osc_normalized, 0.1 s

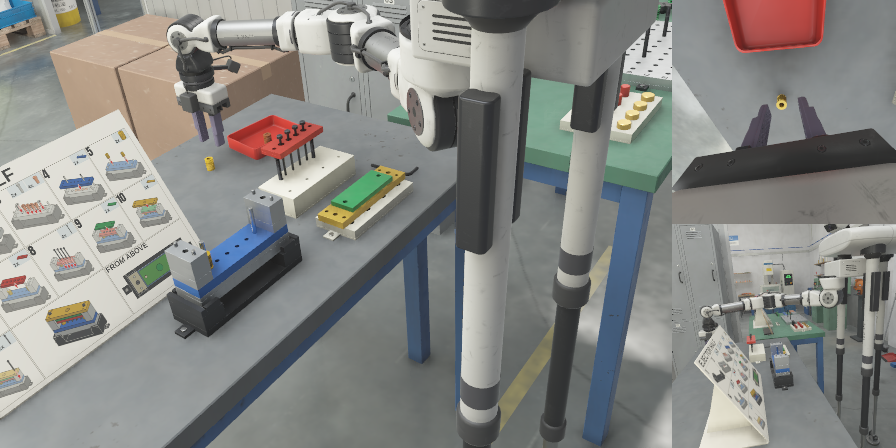R 896 -121 72, 0 0 -100, -100 0 0, 39. Base. Camera -157 702 698, 55 -62 -56, -79 -61 -10

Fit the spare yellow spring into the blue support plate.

[0.005, 0.013, -0.028, 0.000, 0.000, 0.000, 0.29, 0.000, 0.000, 0.000]
